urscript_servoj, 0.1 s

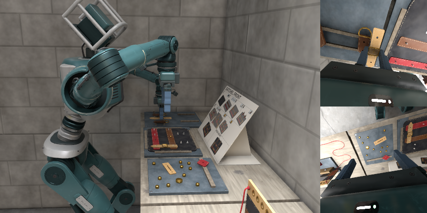R joints 140 62 -112 122 -59 97 -122, 333 -250 284, 0 0 -100, 0 100 0, 110. L joints 88 75 -100 123 83 -80 49, 362 313 57, 1 0 -100, 0 -100 0, 31. Torso joints 321. Base. Camera 244 -1192 539, 7 96 -27, 100 -7 2
servoj([2.4407, 1.0740, -1.9570, 2.1324, -1.0311, 1.6985, -2.1277]) # right
rq_move(0) # right
servoj([1.5445, 1.3005, -1.7506, 2.1448, 1.4470, -1.4007, 0.8537]) # left
rq_move(183) # left
set_torso([0.321])
set_base([0.000, 0.000, 0.0000])

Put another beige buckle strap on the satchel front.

servoj([1.5526, 1.1374, -1.7633, 2.1901, 1.4400, -1.3999, 1.0628]) # left
rq_move(204) # left
set_base([0.000, 0.000, 0.0001])
